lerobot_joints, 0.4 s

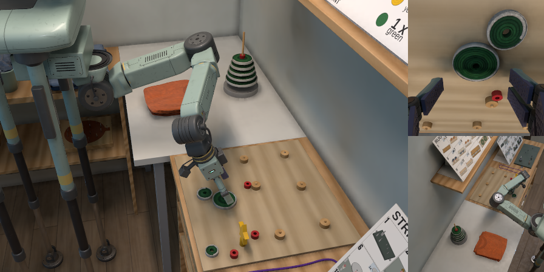R joints -6 109 91 114 95 91 66, 601 -339 862, 40 5 -91, -12 99 0, 86. Torso joints 597. Base. Camera 450 -1233 1728, 8 80 -60, 99 -10 0
{"j1.pos": -6.2, "j2.pos": 108.5, "j3.pos": 91.2, "j4.pos": 113.8, "j5.pos": 95.3, "j6.pos": 91.3, "j7.pos": 65.9, "grip.pos": 71, "t1.pos": 597.0, "forward.pos": 0.0, "left.pos": 0.0, "turn_left.pos": 0.0}

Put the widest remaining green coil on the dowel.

{"j1.pos": -5.7, "j2.pos": 106.9, "j3.pos": 93.9, "j4.pos": 114.6, "j5.pos": 97.8, "j6.pos": 89.8, "j7.pos": 64.4, "grip.pos": 71, "t1.pos": 597.0, "forward.pos": 0.1, "left.pos": 0.0, "turn_left.pos": 0.0}
